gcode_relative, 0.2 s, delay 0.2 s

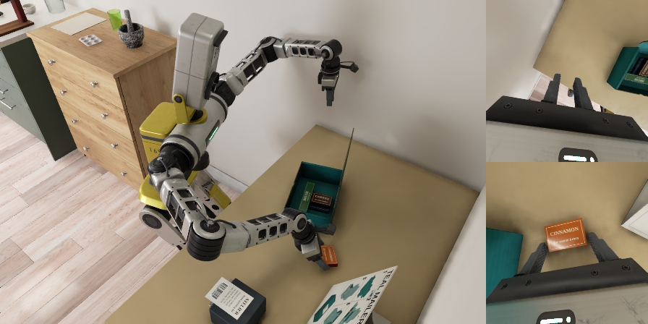R 539 -179 19, 46 18 -87, 36 -93 0, 80. L 442 384 225, 11 0 -99, 0 -100 0, 26. Base. Camera 564 -925 1082, -26 69 -68, 94 33 -3

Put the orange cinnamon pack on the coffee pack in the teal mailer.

T1 G91 G1 X0.0 Y0.0 Z0.0 A0.0 B0.0 C0.0 S74.2
